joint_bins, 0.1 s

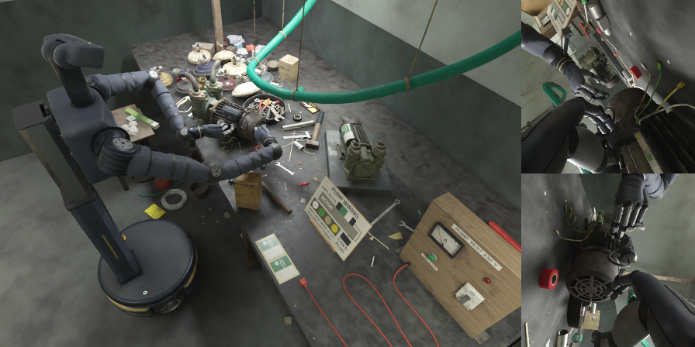R joints 56 16 -40 32 122 -63 -156, 740 -104 882, 74 49 -46, -43 87 25, 56, tips 15 11 124, 24 82 126, 7 82 125, -10 41 66, -22 39 60. L joints 72 23 -120 100 -32 -74 34, 607 51 890, 93 36 -6, -36 93 1, 28, tips 15 -25 125, 23 -68 126, 7 -69 125, -10 -40 66, -21 -39 60. Torso joints 690. Base. Camera 33 -1117 1932, 37 57 -73, 83 -55 0

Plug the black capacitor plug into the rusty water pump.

128 128 128 128 128 128 128 150 128 128 128 128 128 128 128 128 128 128 128 128 128 128 128 127 128 128 128 125 127 131 51 128 127 128 128 130 128 128 130 128 128 128 128 128 128 128 128 128 128 128
